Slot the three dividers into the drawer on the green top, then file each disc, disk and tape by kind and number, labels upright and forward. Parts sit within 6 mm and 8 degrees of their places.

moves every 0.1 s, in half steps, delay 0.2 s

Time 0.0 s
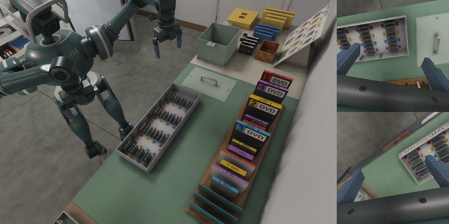C553 R409654369500600500581500558110e335613362 L489644444500600500582500558110e457607510

hold
R500494500 L500494500
R500480500e500482500 L500480500e500482500
R500464500e500464500 L500464500e500464500
R500456500e500456500 L500456500e500456500
R500458500e500458500 L500458500e500458500
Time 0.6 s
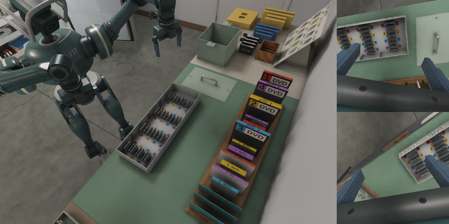C553 R409650369500600500581500558110e335611362 L489640444500600500582500558110e456605510

R500468500e500464498 L500468500e502464502
R500484500e498478498 L500484500e502480502
hold
hold
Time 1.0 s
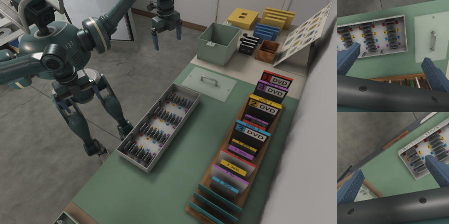C553 R409642369500600500581500558110e335602362 L489632444500600500582500558110e457596510

hold
hold
hold
L502500500500500498500
L506500501499498494500
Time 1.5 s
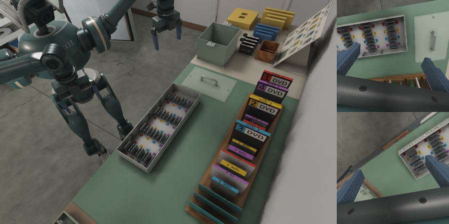C553 R409642369500600500581500558110e335601362 L489632444500600500582500558110e457595510

L508498499498496489500
L512498500497494485500
L518498501495494481500e489494514
L522496500494492477500
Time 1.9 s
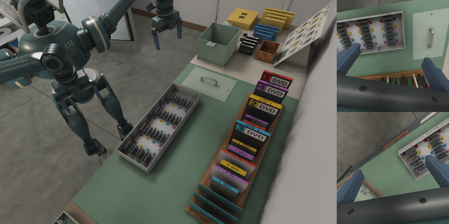C553 R409642369500600500581500558110e335601362 L490632444506600499580495559110e456595511

L525494498491492472500
L527490499489492468500e485498526
L529484497486492463500e481494529
L529478495483494460500e482498531
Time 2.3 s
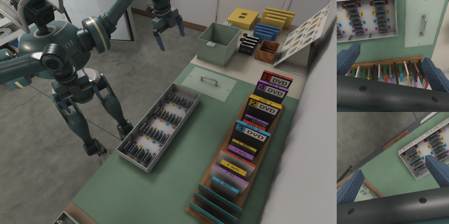C553 R409642369500600500581500558110e335601362 L495631444526596495575484565110e454595515

L532472491479498458500e484502536
L532466489477502455500e481506537
L531456487474504453500e483510540
L529448483472508452500e485514540
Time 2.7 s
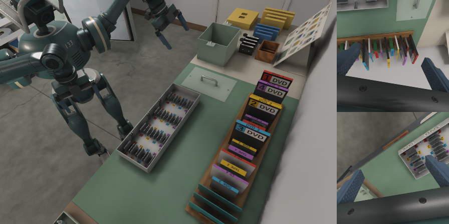C553 R409642369500600500581500558110e335601362 L502626443555582484565471570110e450594522

L527442483472514452500e487518538
L525436482474518453500e489524537
L520430481476522451500e494528535
L515426482478524449500e496532532
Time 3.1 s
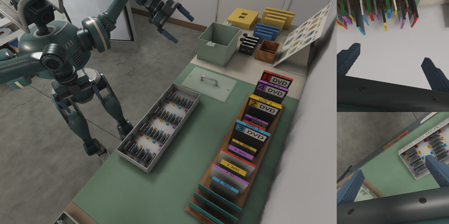C553 R409642369500600500581500558110e335601362 L509614440578552464558463572110e446597530

L509424483480526450500e501536531
L501428484485528449500e503538527
L493434484491528446500e506540523
L483440483496530444500e509544518
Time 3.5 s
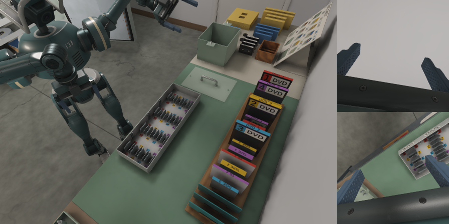C553 R409642369500600500581500558110e335601362 L511597436581514444555451568110e445604537

L471452481500530445500e511546516
L459464479504530444500e514546513
L448480474510532445500e515546509
L440496469514532446500e515544505
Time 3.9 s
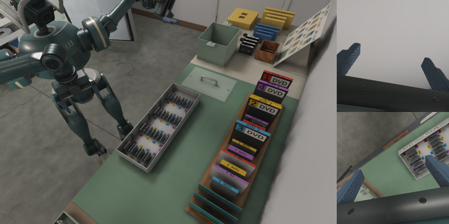C553 R409642369500600500581500558110e335601362 L507585432565482426545431557110e447612541

L435512466518532444500e516542501
L431528465522532445500
L429544465526530446500
L433560466530528446500e518536491
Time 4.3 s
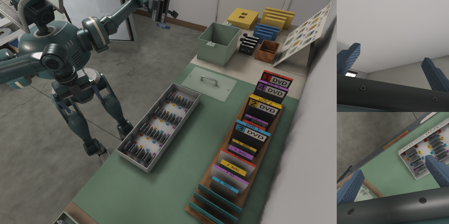C553 R409642369500600500581500558110e335601362 L493586425535471411522410537110e450622543

L438572469533526449500e518534489
L446584472535524449500e519532485
L456590476537522450500e519528483
L465594480539518452500e520524481
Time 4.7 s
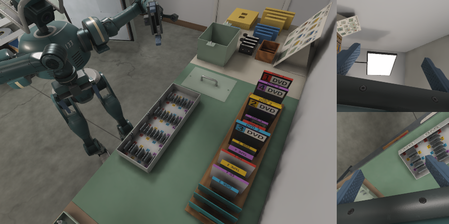C553 R409642369500600500581500558110e335601362 L479600418506487401489401512110e454630541

L476598484541516452500e520522481
L488594490541512454500e518516479
L499590496540508456500e518514479
L508584499538506458500e518512479
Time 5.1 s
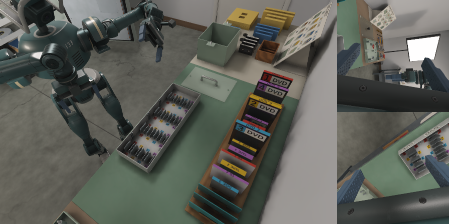C553 R409642369500600500581500558110e335601362 L472621414493518402454412487110e458636537

L518576503538504460500e516512478
L525568507536500460500
L531558510533498463500
L533546510530496467500
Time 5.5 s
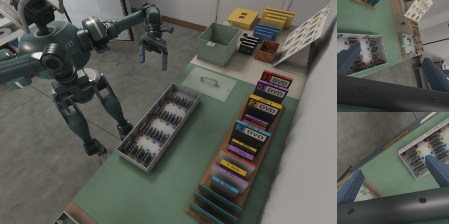C553 R409642369500600500581500558110e335601362 L475639414501547412429438466110e462638532

L536538513528496466500
L536530513526494470500e509500483
Re500496500 L534522512523492474500e509494485
L530516513521492475500
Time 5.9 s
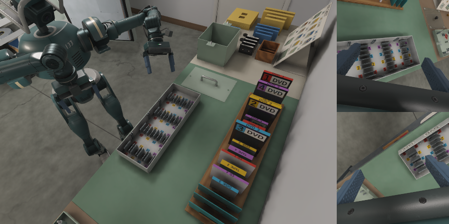C553 R409642369500600500581500558110e335601362 L483649417518564425418467453110e465640528

L530510513518494477500
L527508511515494482500
L521504508511494486500
L515500507508496487500
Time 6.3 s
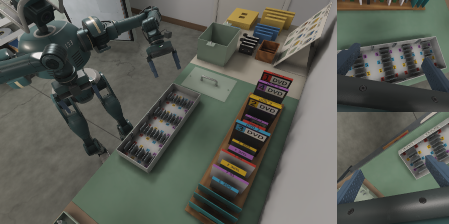C553 R409642369500600500581500558110e335601362 L490652419533570437417489445110e466639525

L511500506506496491500
L508500503503498494500
hold
hold
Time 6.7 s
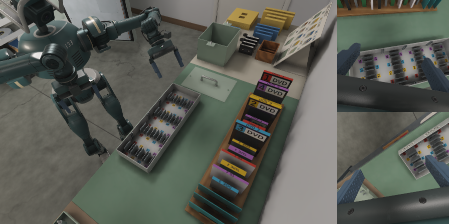C553 R409642369500600500581500558110e335601362 L493653421541571442419499442110e467640523

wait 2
R501500496500504500500
R499502492498510498500
R499506486498518498500e494510491
R498506479499524496500e492512488
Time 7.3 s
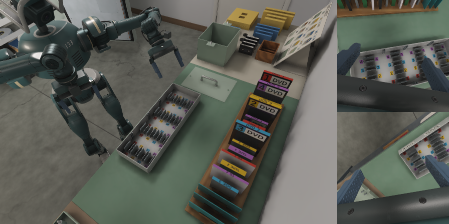C553 R409642369500600500582500557110e335601362 L493653421541571442419500442110e467640523

R498508475497530493500e488514486
R497508469497536493500e489518484
R496510465497542491500e485518483
R495512460497548491500e481520482
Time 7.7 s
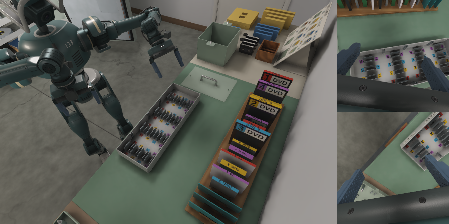C553 R409644364504600497592497539110e333603360 L493653421541571442419500442110e467640523

R492514456498554489500e479524480
R491516450498560487500e475526479
R491514446499562486500e475528479
R488516443499566486500e473530479
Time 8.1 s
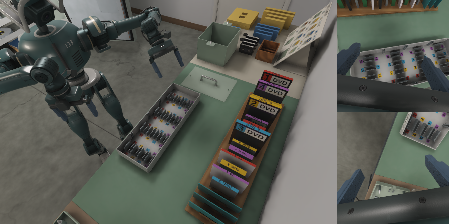C553 R407647354510599493600490501110e329608356 L493653421541571442419500442110e467640523

R484516442499570484500e471534479
R483518438500574480500e467534480 L500500500
R479518435500576480500e464530484
R475518435500576478500e466532484
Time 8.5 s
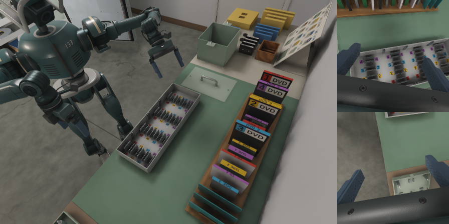C553 R405650341517598486585478451110e323615351 L493653421541571442419500442110e467640523

R473516434500578476500e462534485
R469518434501578474500e466536486
R465516433501578474500e463534489
R463516435501576472500e463532491
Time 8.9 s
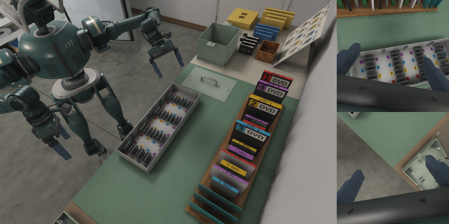C553 R398655325523594473531467411110e314624346 L493652421541571442419500442110e467640523

R460514438501572472500e463532493
R458512440501572470500e462530495
R457512444499568469500e462528497
R456510448499564471500e468524498
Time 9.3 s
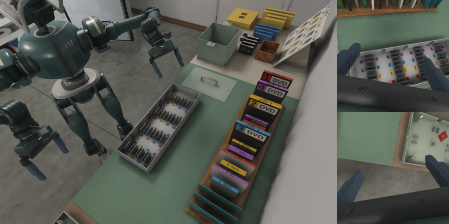C553 R391657312524589462477468408110e308629345 L493653421541571442419500442110e467640523

R456508450499560471500e467524500
R457508454499556473500e471522501
R459506458499550473500
R464504465496544475500
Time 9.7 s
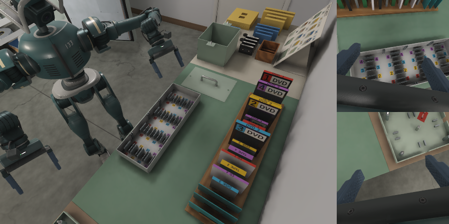C553 R381660300523584451431478431110e300635344 L493653421541571442419500442110e467640523

R467502470496538479500
R470502474497532481500
R473502479499528484500
R478500484498522487500
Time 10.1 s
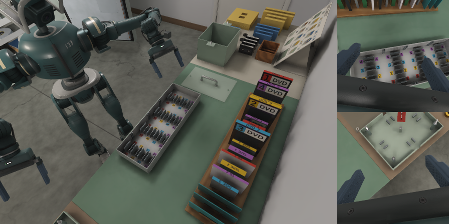C553 R374660292520579442410492457110e294638345 L493653421541571442419500442110e467640523

R486500487497514491500
R491500492499508496500
hold
hold
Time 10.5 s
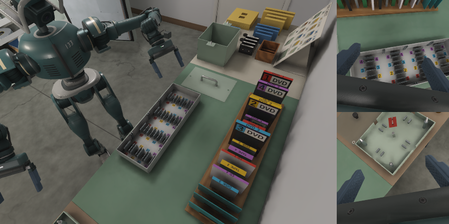C553 R370661289519577439404500471110e291640345 L493653421541571442419500442110e467640523

hold
B501499504
B505497513
B510493526
B514490537
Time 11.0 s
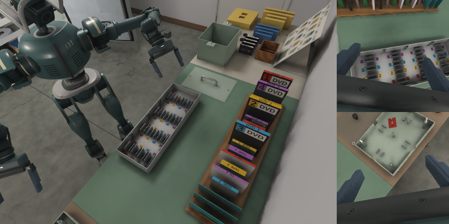C553 R371660289519577439404500471110e291640345 L493653422542571443419500441110e467640523

B518488548
B521486557
B524484565
B526483569
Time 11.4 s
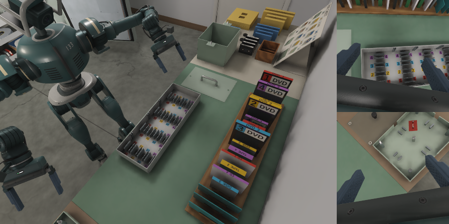C553 R393660285526577441409500459110e305640333 L498652433549571448427500431110e461640529

B528482573
B528482576
B528482575
B528483573
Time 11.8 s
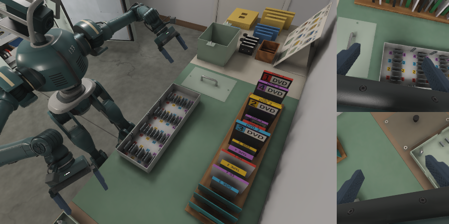C553 R438661287540577450422500438110e344640310 L503653456560571462446500416110e441640541

B526484569
B523485563
B520486556
B517488545
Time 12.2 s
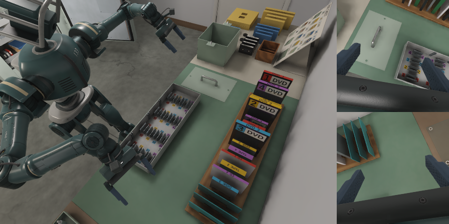C553 R471661296549577458435500424110e371640301 L503653474566571474463500407110e428640545

B513491536
B509494524
B504497512
hold
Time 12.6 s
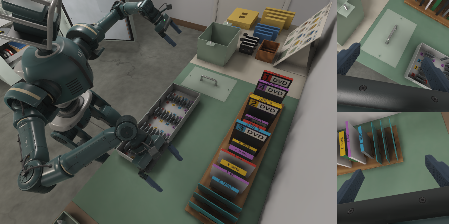C553 R493661306554577465446500416110e395640298 L501653487569571483476500403110e416640547

hold
hold
hold
R500504498500500500460
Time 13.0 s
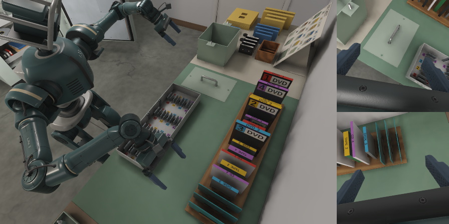C553 R494660307554577466447500415110e398640297 L500653488569571484477500403110e414640547

R503516494500500500460
R508536489500500500460
R515560482500502500460
R520580477500502500460
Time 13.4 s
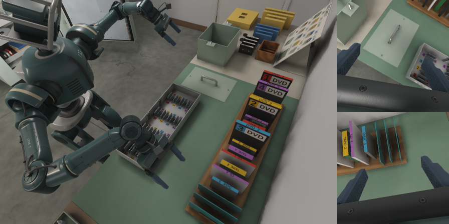C553 R495663306554577466447500415091e398640297 L500653488569571484477500403110e414640547

R521588475500500500460
R521586473500502498460
R519584475500502498460
R516574478500500500462
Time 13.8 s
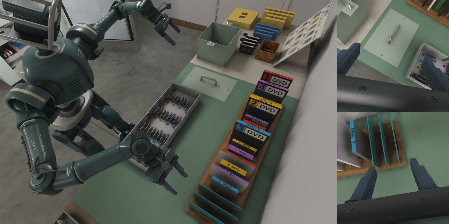C553 R499680301554577465446500416055e398647298 L500653488569571484477500403110e414640547

R513556484
R510534490
R505516495
hold
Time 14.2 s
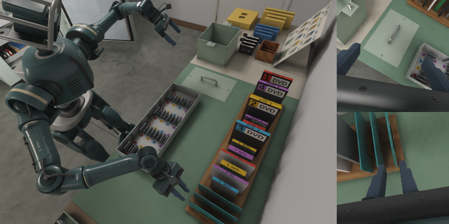C553 R503695297554577465445500416019e400653299 L500653488569571484477500403110e414640547

hold
hold
R507512493
R519526487
R523536484
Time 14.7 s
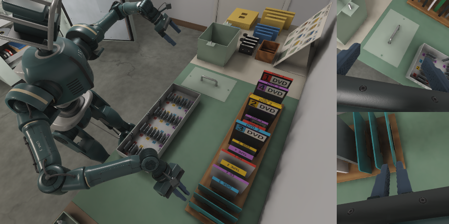C553 R503696296554577465445500416013e400654300 L500653488569571484477500403110e414640547

R525538482
R525536482
R525536484
R521530487
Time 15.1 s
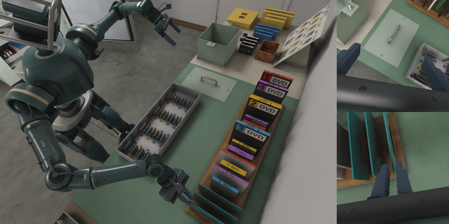C553 R508703293554577465445500416013e404657303 L500653488569571484477500403110e414640547

R516524489
R509512494
hold
hold
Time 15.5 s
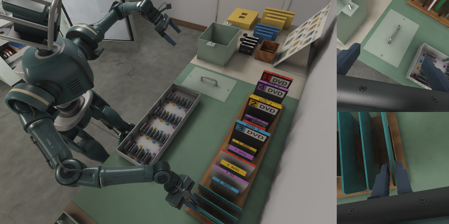C553 R513710290554577465445500416013e409659308 L500653488569571484477500403110e414640547

R498500500500502500487
hold
hold
hold
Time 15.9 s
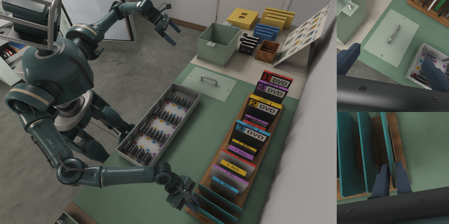C553 R513710290554577465445500417008e409659308 L500653488569571484477500403110e414640547

hold
hold
R495480503
R488458508
R472434519e471466468
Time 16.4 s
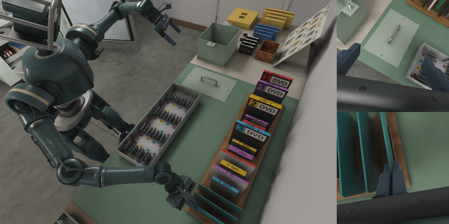C553 R513710290554577465445500417003e409659308 L500653488569571484477500403110e414640547

R456424531e458466462
R446430543e455476466
R443442557e459478470
R450458574
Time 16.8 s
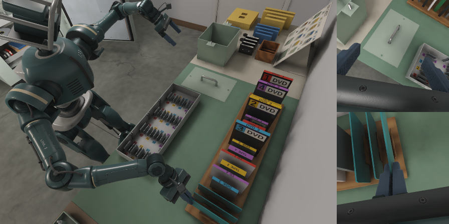C553 R507698294554577465445500417003e403654302 L500653488569571484477500403110e414640547

R460472588
R475484597
R486496603502498502500
R489502606
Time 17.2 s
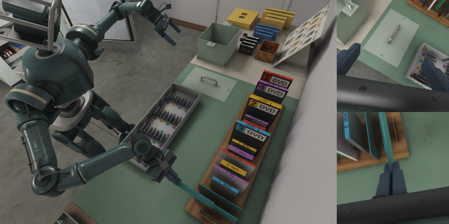C553 R496688309554577465445500417003e398651298 L500653488569571484477500403110e414640547

R490500604
R487500605502500502500
R488500603
R490500602e547500543
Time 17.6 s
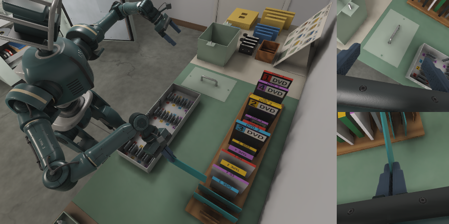C553 R492688332553577465445500416003e405652303 L500653488569571484477500403110e414640547

R490500604502500500500e550498550
R488498603
R488500603502498502500
R490500604e548490563
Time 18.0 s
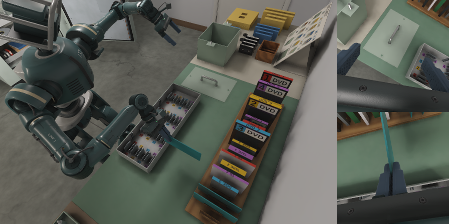C553 R489688355552579466445500416003e416652313 L500653488569571484477500403110e414640547

R488500603e547472567
R488498601502500502500e544466573
R488498601e541470580
R488500603e534470581
